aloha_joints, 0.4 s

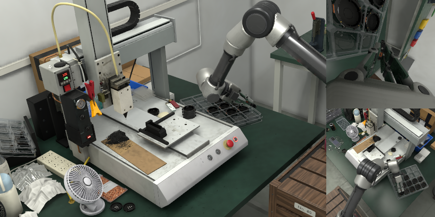R joints -14 47 106 -42 68 67, 773 -162 104, -28 -71 -64, -24 -59 77, 12. Camera -223 1205 1043, 65 -58 -49, -70 -71 -9
[-0.248, 0.819, 1.853, -0.740, 1.189, 1.177, 0.11]

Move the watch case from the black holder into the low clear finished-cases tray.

[-0.241, 0.877, 1.850, -0.761, 1.147, 1.215, 0.01]
